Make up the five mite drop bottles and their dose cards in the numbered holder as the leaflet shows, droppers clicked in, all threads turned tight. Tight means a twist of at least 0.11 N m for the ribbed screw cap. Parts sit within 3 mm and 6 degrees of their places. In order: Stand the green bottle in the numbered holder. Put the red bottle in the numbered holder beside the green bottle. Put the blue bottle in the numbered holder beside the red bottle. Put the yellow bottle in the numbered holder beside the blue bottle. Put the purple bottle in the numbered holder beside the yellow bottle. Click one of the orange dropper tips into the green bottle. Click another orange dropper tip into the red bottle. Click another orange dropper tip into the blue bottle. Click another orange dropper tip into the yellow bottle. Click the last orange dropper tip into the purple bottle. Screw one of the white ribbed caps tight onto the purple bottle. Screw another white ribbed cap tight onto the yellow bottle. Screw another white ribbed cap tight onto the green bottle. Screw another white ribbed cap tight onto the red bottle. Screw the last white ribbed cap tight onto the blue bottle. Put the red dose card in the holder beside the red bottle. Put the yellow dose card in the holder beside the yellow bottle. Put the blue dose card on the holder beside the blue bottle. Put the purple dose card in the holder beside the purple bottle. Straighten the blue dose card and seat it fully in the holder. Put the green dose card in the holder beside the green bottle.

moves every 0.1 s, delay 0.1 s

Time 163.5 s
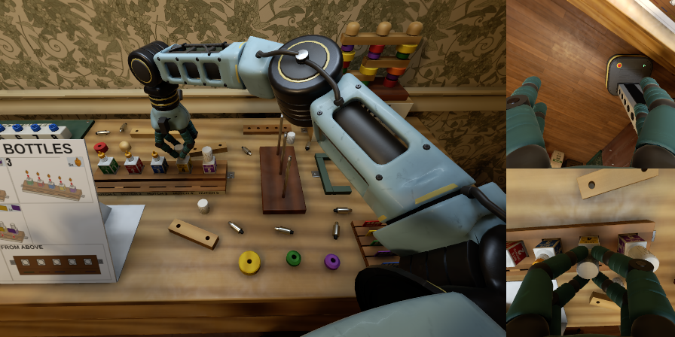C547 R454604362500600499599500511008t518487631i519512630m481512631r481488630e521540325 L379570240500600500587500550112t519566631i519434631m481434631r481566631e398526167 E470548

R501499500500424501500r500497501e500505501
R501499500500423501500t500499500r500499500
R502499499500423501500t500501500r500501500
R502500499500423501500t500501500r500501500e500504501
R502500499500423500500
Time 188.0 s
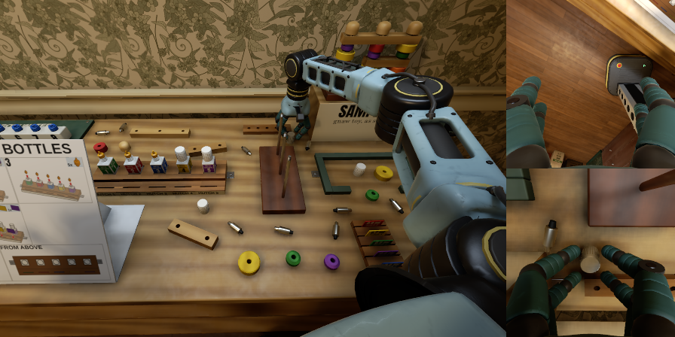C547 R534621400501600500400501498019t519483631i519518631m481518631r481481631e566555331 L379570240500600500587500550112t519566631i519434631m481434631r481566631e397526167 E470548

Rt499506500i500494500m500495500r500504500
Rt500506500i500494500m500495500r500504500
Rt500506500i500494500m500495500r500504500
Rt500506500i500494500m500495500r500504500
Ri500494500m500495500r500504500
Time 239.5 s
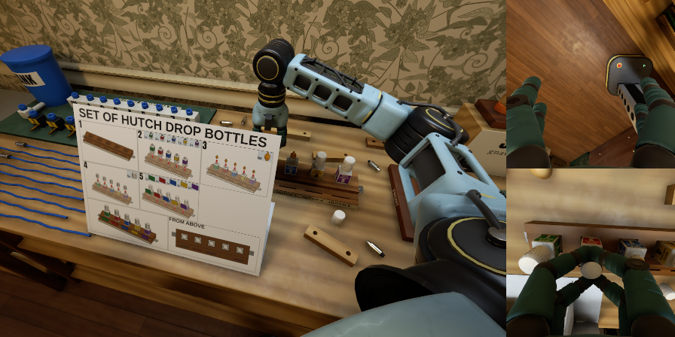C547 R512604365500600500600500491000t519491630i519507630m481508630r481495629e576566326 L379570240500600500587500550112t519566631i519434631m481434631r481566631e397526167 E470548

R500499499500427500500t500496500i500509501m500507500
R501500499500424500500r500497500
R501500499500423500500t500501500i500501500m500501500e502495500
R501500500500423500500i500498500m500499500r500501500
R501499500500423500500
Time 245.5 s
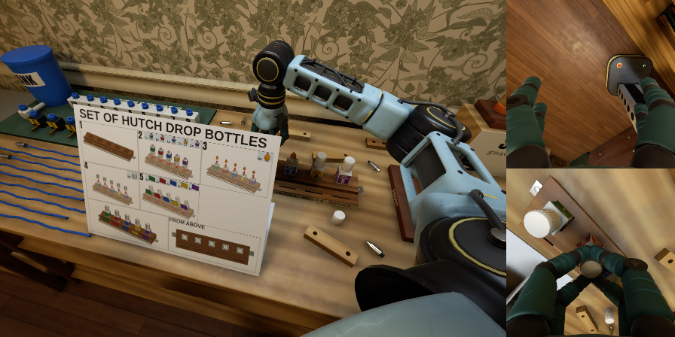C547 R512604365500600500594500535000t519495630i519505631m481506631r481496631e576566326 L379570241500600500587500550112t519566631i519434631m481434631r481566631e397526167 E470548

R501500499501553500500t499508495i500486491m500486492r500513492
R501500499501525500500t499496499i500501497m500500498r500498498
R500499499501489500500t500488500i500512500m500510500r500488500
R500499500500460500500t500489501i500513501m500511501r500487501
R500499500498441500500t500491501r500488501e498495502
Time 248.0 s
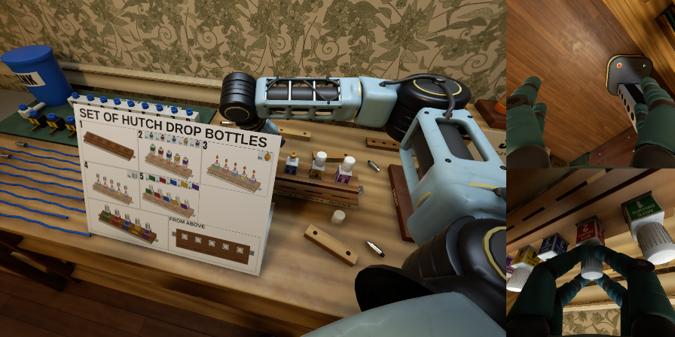C547 R512605365531588536424500565003t519492631i519511631m481509631r481493630e570554330 L379570241500600500587500550112t519566631i519434631m481434631r481566631e397526167 E470548

R502500501501512500500m500482490
R502500502500530500500
R501500503500548500500e467493508 Le499500501
R500501503500558499500e461483507
R501500503501562499500e461473505
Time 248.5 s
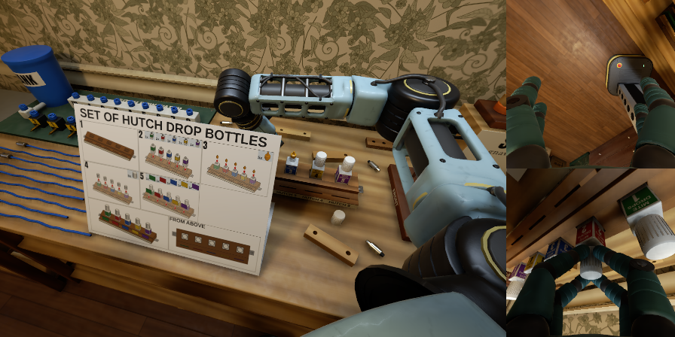C547 R512606365539589523447501585002t520492631i519510631m481507630r481494630e563552332 L379570241500600500587500550112t519566631i519434631m481434631r481566631e397526167 E470548

R502500503502563498500e465474502
R503499503502564499500m500481490r500518490
R504499503501565498500e475490500
R504499503501565499500e481497501
R504499502501564498500e488500500
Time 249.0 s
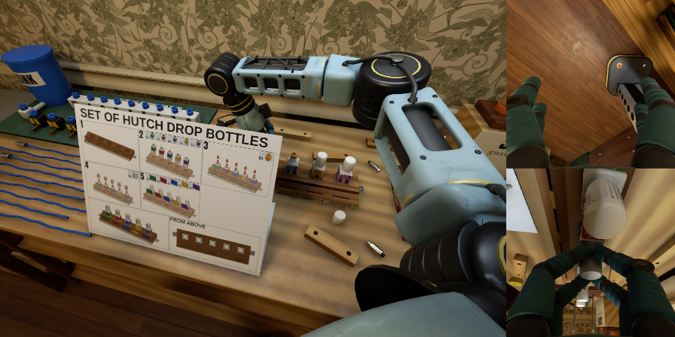C547 R512606365544589486528501596002t520492631i519510631m481506630r481494630e553546333 L379570241500600500587500550112t519566631i519434631m481434631r481566631e398527167 E470548

R504499501501564498500e495504501
R505499501500564498500
R505499500499560498500
R505499500499553499500
R504499499499546499500
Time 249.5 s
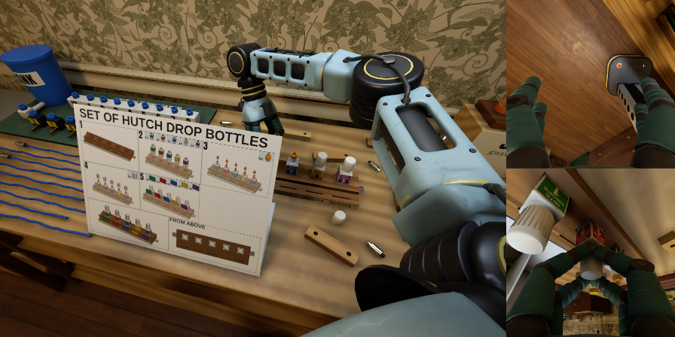C547 R512605365520589458590501544002t520492631i519510631m481505630r481495629e555548332 L379570240500600500587500550112t519566631i519434631m481434631r481566631e398527166 E470548

R504499498499542499500
R503499498499541499500
R503499498499540499500
R503499497499533500500e522499497
R502499497498521500500
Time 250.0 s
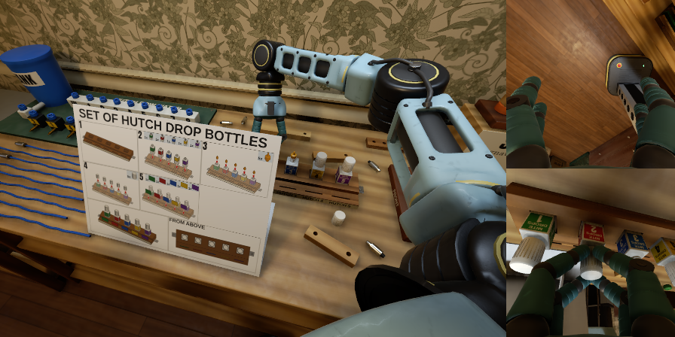C547 R512606365495589455599500490002t519492631i519510631m481506630r481495629e565549331 L379570240500600500587500550112t519566631i519434631m481434631r481566631e397527166 E470548

hold
hold
hold
hold
Rm500482489r500517490
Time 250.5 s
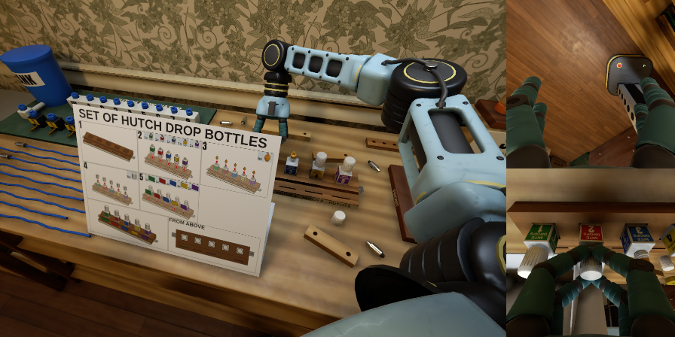C547 R512606365489589455597501477002t519492631i519510631m481506630r481495630e567548330 L379570240500600500587500550112t519566631i519434631m481434631r481566631e397527166 E470548

R501499497499499500500t499513493i500481490m500485491r500513492
R500499497499494500500t499504497i500493496m500496497r500502497
R499499495498477500500t499494500i500505500m500508501r500491501
R498499494498458500500t499500500i500502501m500499502r500496502
R497499494498442500500t499505498i500494498m500495498r500505499
R497499496498437500500t500512496i500484494m500484493r500516494
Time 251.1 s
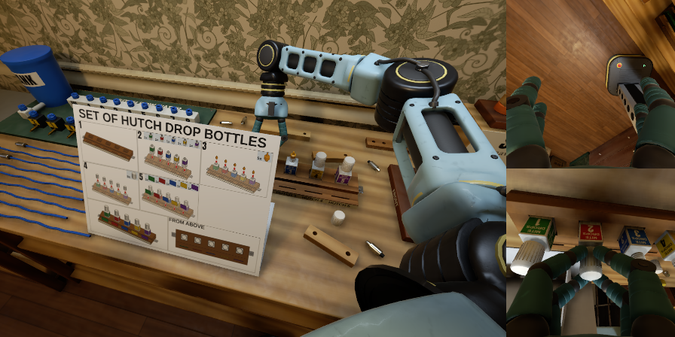C547 R512606365501589454600501503005t519490631i519512631m481509631r481489631e559549332 L379570240500600500587500550112t519566631i519434631m481434631r481566631e397527167 E470548

R498498497498451499500t499515493i500478489m500478487r500523488
Rt498512495m500478487
Rt497511495m500481489r500518490
hold
hold
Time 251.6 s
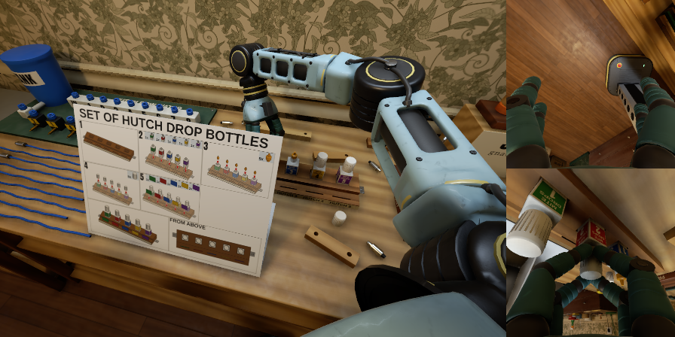C547 R512605364523589460586500551000t522494629i519510631m481504630r481495629e554548332 L379570240500600500587500550112t519566631i519434631m481434631r481566631e398527166 E470548

R502499496498499499500
R503499496498501499500
R504499496498512498500e498498500
R505498496498524498500
R506498497498533498500
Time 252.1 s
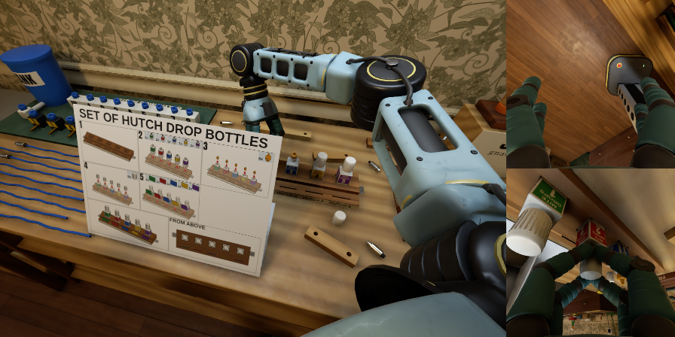C547 R512605364520589458590500543000t521494629i519510631m481504630r481495630e555548332 L379570240500600500587500550112t519566631i519434631m481434631r481566631e398527166 E470548

R505498497498536498500
R505499497498536498500
R504499496497535498500
R504499496497535499500
R504499495497534499500
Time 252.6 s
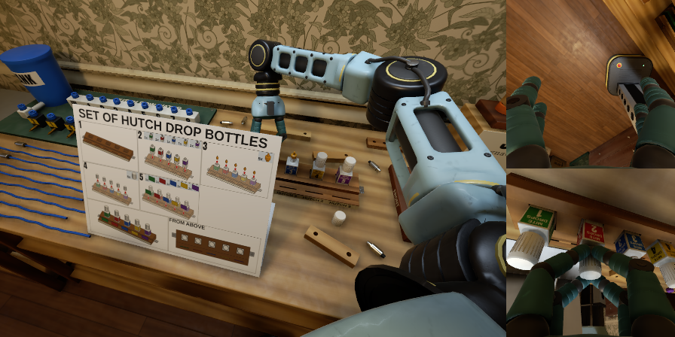C547 R512605364499589454600500499001t520491630i519509630m481505630r481495630e562548331 L379570240500600500587500550112t519566631i519434631m481434631r481566631e398527166 E470548

R503499495497525499500
R502499495497516499500
hold
hold
hold
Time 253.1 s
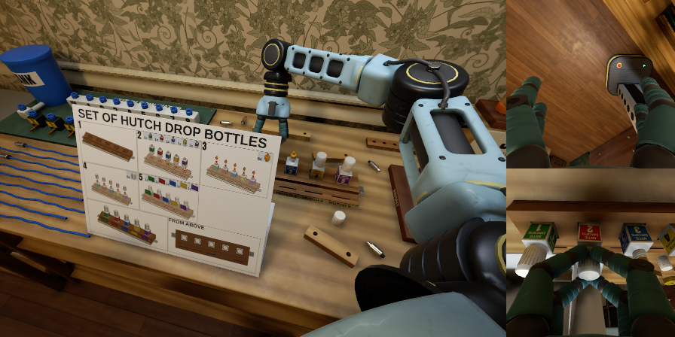C547 R513605365490589456598500478002t519489631i519507629m481503629r481495630e567549330 L379570240500600500587500550112t519566631i519434631m481434631r481566631e397527166 E470548

hold
R501498494t499516492i500483491m500485490
R501497494t499511495i500489495m500491494r500510493
Rt499500498i500502500m500505500r500497499
Rt499493500i500511502m500515502r500488501
Rt499492500i500513503m500516502r500486501
Rt500492501i500513503m500514502r500487501
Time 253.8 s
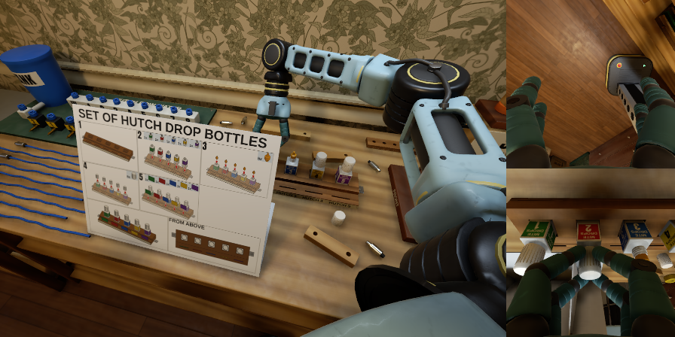C547 R513605364490588454597499477014t518484631i519514630m481514630r481486631e567549331 L379570240500600500587500550112t519566631i519434631m481434631r481566631e397527167 E470548

Rt500496500i500506501m500507500r500494500
Rt500499500i500501500m500502500r500499500
Rt500501500m500499500
hold
hold
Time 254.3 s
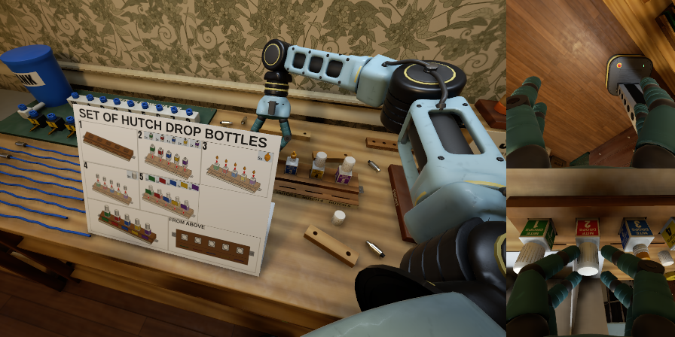C547 R513605364490588453597499476023t519481631i519520631m481520631r481481631e567549331 L379570240500600500587500550112t519566631i519434631m481434631r481566631e397527167 E470548

R502499498
hold
hold
hold
hold
R501488499
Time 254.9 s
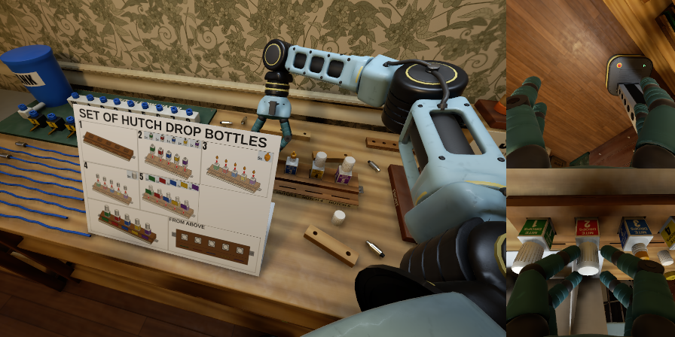C547 R513605364490588453597499476022t519481631i519519631m481520631r481481631e567549330 L379570240500600500587500550112t519566631i519434631m481434631r481566631e397527167 E470548

R501478499500497500500
R503473500502484500500e490487501
R507475499504467500500t500499500i500501500m500501500r500499500e483485503
R513481499506451500500
R519487499507439501500
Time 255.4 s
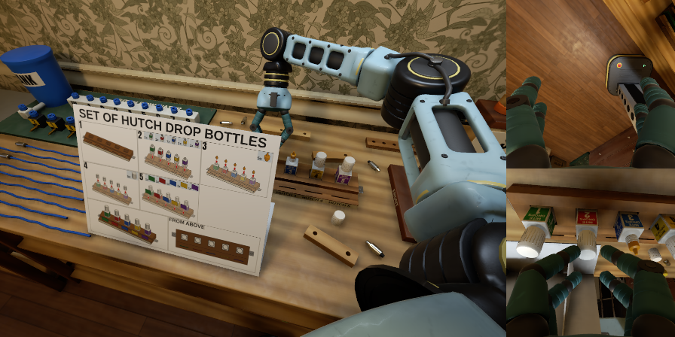C547 R514597364498589454600499495023t519480631i519520631m481520631r481481631e564545331 L379570240500600500587500550112t519566631i519434631m481434631r481566631e397527167 E470548

R523491498507433502500
R526494497506431503500e514491495
R526495496506430504500e523492493
R526497494505430506500e531494490
R524498492503430507500e537498487
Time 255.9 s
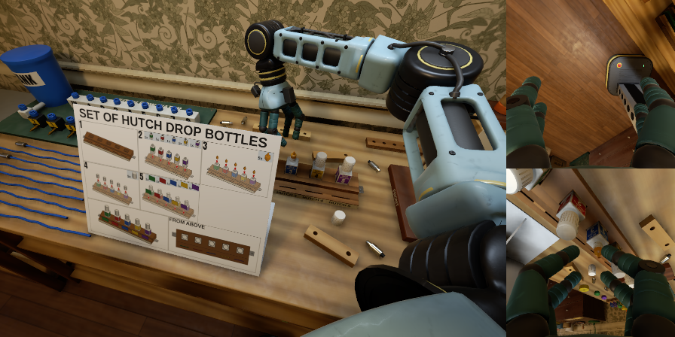C547 R524595364528593476566499575024t519480631i519520631m481520631r481480631e570542329 L379570240500600500587500550112t519566631i519434631m481434631r481566631e397527167 E470548

R522499490502430507500e541502484
R519500488501430507500e543505481
R516500487499430507500e543509479
R513501485497430507500e541510477
R510501484496430507500e540512475
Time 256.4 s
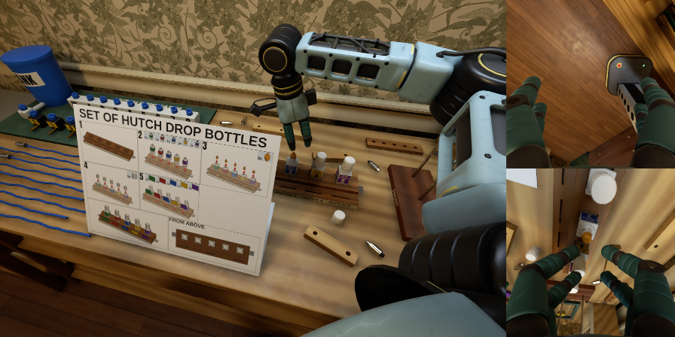C547 R531595361526596507478499598024t519480631i519520631m481520631r481480631e587544321 L379570241500600500587500550112t519566631i519434631m481434631r481566631e397527167 E470548

R506502482495430506500e535513476
R503503480494430505500e530513477
R500504479493430504500e524511480
R497505478492430503500
R493505477492430502500
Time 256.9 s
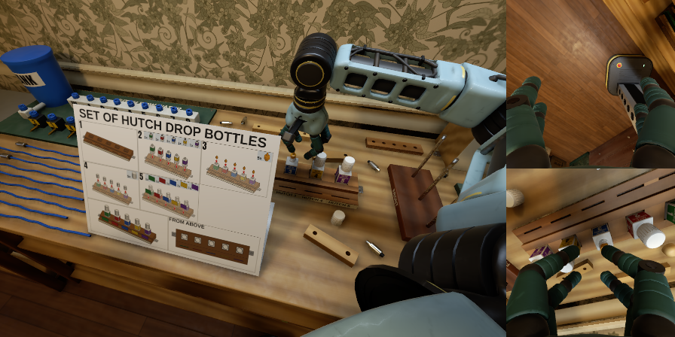C547 R532596354507599515408500540024t519480631i519520631m481520631r481480631e598548313 L379570241500600500587500550112t519566631i519434631m481434631r481566631e397527167 E470548

R490506476492430500500
R488507476492430499500
R487508477492430497500
R487510479493430496500
R489511483494433495500e489495510
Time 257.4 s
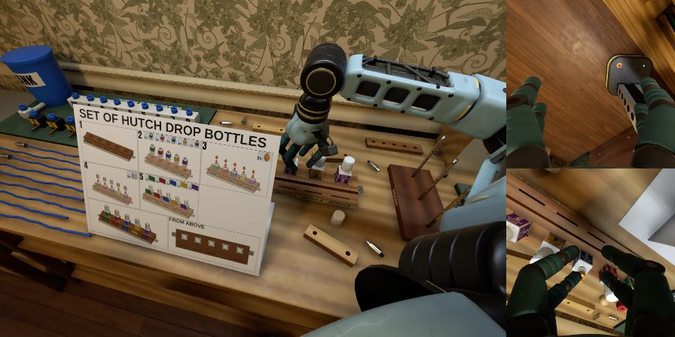C547 R528599345497600505414500449024t519480631i519520631m481520631r481480631e599549312 L379570241500600500587500550112t519566631i519434631m481434631r481566631e397527167 E470548

R492509488496450496500
R496505493
hold
hold
hold
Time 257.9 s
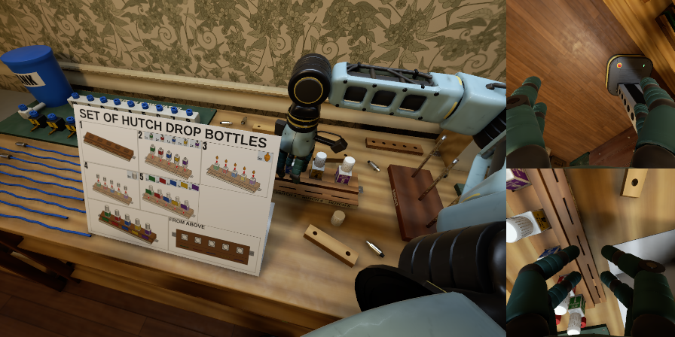C547 R525601341500600500451500413024t519480631i519520631m481520631r481480631e597548314 L379570241500600500587500550112t519566631i519434631m481434631r481566631e397527167 E470548

hold
B500500499
B502503492
B504508479
B508513464
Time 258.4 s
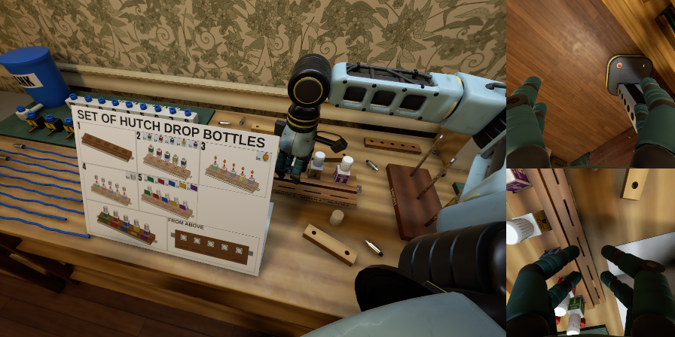C547 R525602341500600500451500413024t519480631i519520631m481520631r481480631e596548314 L379570241500600500587500550112t519566631i519434631m481434631r481566631e396527167 E470548

B511517450
B514521439
B515525431
B517526426
B517527423
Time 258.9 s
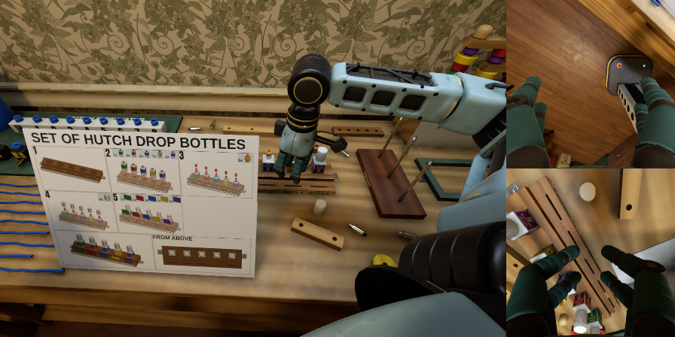C547 R525602341500600500451500413024t519480631i519520631m481520631r481480631e597548314 L379570241500600500587500550112t519566631i519434631m481434631r481566631e397527167 E470548

B517526425
B516524431
B514521440
B511517450
B508513464
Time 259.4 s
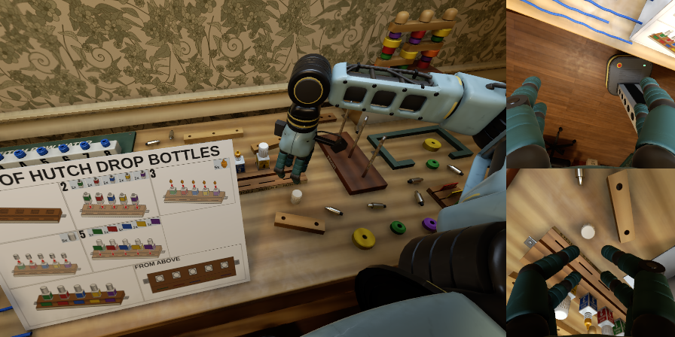C547 R525601341500600500451500413024t519480631i519520631m481520631r481480631e597548314 L379570241500600500587500550112t519566631i519434631m481434631r481566631e397527167 E470548

B504507479
hold
hold
hold
hold
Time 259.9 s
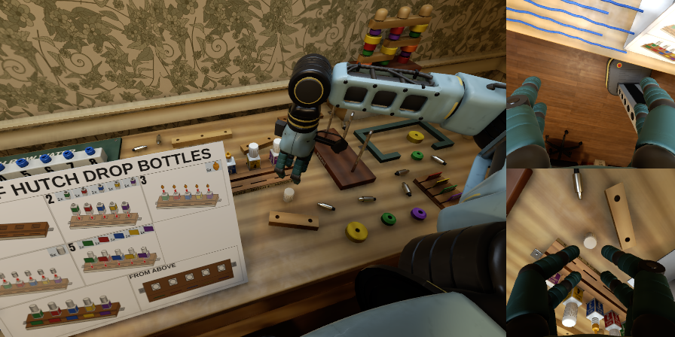C547 R525601341500600500451500413024t519480631i519520631m481520631r481480631e596548314 L379570241500600500587500550112t519566631i519434631m481434631r481566631e397527167 E470548

hold
hold
hold
hold
R499510499500485500500
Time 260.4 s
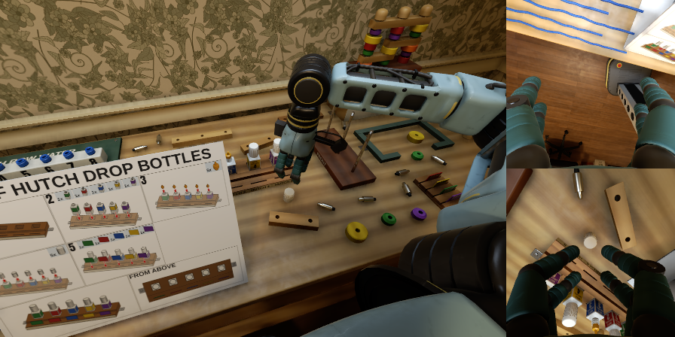C547 R525601341500600500451500413024t519480631i519520631m481520631r481480631e597548314 L379570241500600500587500550112t519566631i519434631m481434631r481566631e397527167 E470548

R497521499500470500500
R496530499500457500500
R496532500500455501500
R497524499500466501500
R499514499
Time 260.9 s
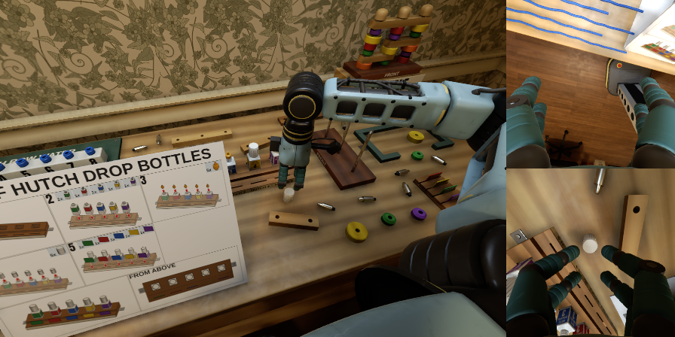C547 R524611341500600499496499400024t519480631i519520631m481520631r481480631e596550315 L379570241500600500587500550112t519566631i519434631m481434631r481566631e397527167 E470548

hold
R500501499501497500500
hold
hold
R505507500
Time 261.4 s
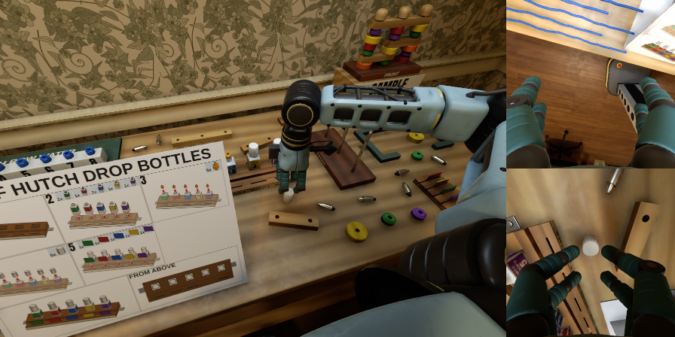C547 R523613341500600500503500400024t519480631i519520631m481520631r481480631e595551316 L379570241500600500587500550112t519566631i519434631m481434631r481566631e397527167 E470548

R509515500
R509522500
R506523499
R503521499
R501516499t500505500i500495500m500495500r500505500
